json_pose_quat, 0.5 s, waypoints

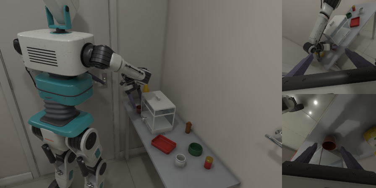R 458 -278 67, -14 -47 -87, 96 -28 0, 92. L 354 -73 305, 33 -75 -57, -90 -8 -42, 128. Camera -653 -699 773, 83 31 -46, 36 -93 4
{"right": {"position": [0.458, -0.278, 0.067], "rotation": [0.150, 0.776, 0.579, -0.202], "gripper": 0.092}, "left": {"position": [0.354, -0.073, 0.305], "rotation": [0.141, 0.586, -0.663, 0.444], "gripper": 0.128}}

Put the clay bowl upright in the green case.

{"right": {"position": [0.456, -0.287, 0.049], "rotation": [0.150, 0.775, 0.580, -0.201], "gripper": 0.073}, "left": {"position": [0.355, -0.072, 0.305], "rotation": [0.141, 0.587, -0.663, 0.444]}}
